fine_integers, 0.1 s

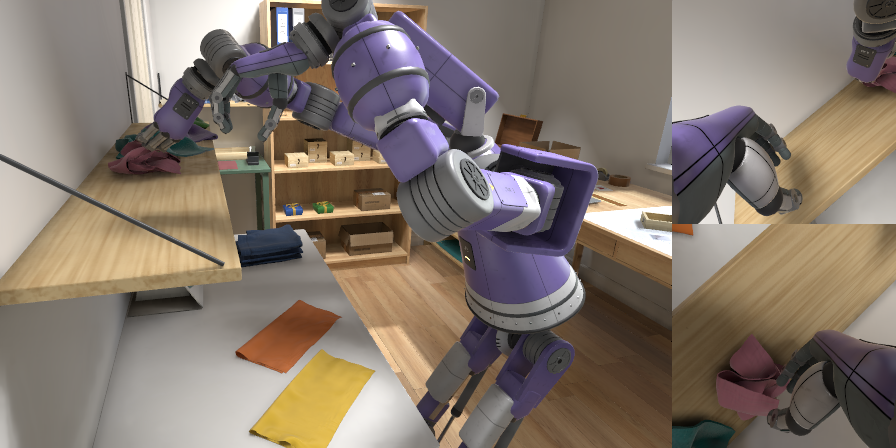R 691 -151 1299, 54 -74 -39, 39 64 -66, 29, tips 15 25 125, 21 69 126, 4 69 126, -13 70 122. L 541 151 1353, 26 -4 -96, -95 16 -26, 38, tips 15 -20 124, 21 -73 125, 4 -73 125, -13 -74 122. Base. Camera 604 884 1460, -26 -91 -33, -96 27 2
69083,-15064,129904,1464,21516,-10892,2949,1475,2455,12453,2080,6908,12554,382,6900,12569,-1255,6998,12174,54108,15116,135314,-19035,22587,-3004,3777,1488,-2034,12396,2138,-7299,12545,389,-7323,12518,-1258,-7397,12199,0,0,0

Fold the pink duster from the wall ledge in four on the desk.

69716,-15694,129427,1464,21507,-10884,2979,1486,2423,12459,2078,6927,12558,385,6894,12572,-1259,6971,12178,54078,15144,135306,-19034,22587,-3005,3775,1498,-2017,12398,2135,-7328,12506,392,-7357,12514,-1255,-7402,12196,-2,-3,0
